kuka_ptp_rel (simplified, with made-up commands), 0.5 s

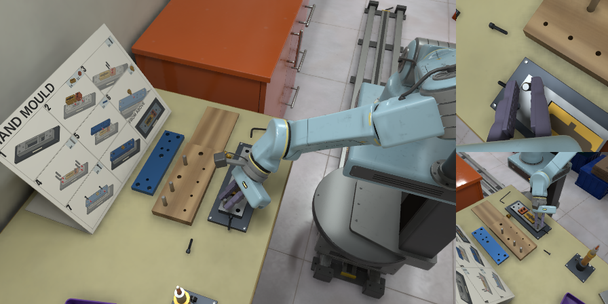R joints -91 59 -57 118 125 48 62, 440 440 794, 51 50 -70, 71 -71 0, 16. Torso joints 429. Camera 289 852 1520, 21 -58 -79, -95 -33 -1

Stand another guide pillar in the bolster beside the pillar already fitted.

PTP_REL {A1 5.38, A2 -2.70, A3 1.24, A4 -4.59, A5 -6.08, A6 -2.27, A7 2.80}
GRIP(21.3)
